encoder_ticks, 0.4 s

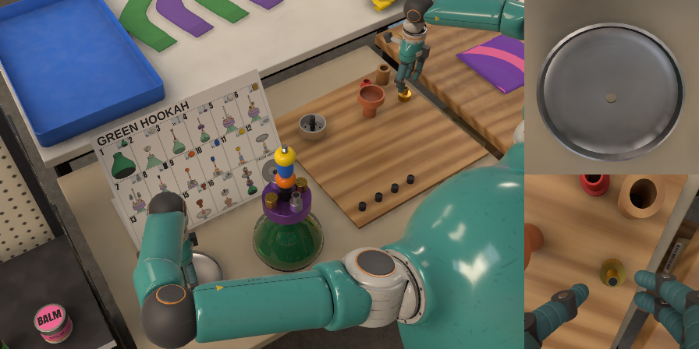R joints 104 83 -81 82 -81 79 -83, 571 -411 75, 0 0 -100, 27 -96 0, 44, tips 0 -31 145, 12 30 147, -12 30 147. L joints 110 96 -94 108 -83 69 13, 478 388 52, 0 0 -100, 93 -36 0, 126, tips 0 101 126, 12 -100 130, -12 -102 129. Torso joints 349. Base. Camera -228 661 1231, 53 -37 -76, -63 -78 -5
3235,2997,1127,2980,1123,2952,1099,44,0,-31,145,12,30,147,-12,30,147,3296,3139,977,3273,1105,2836,2201,126,0,101,126,12,-100,130,-12,-102,129,349,0,0,2048

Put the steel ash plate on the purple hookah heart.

3235,2998,1127,2981,1123,2951,1100,43,0,-31,146,12,30,147,-12,30,147,3251,3115,965,3257,1081,2785,2205,126,0,102,125,12,-102,129,-12,-102,129,349,0,0,2048
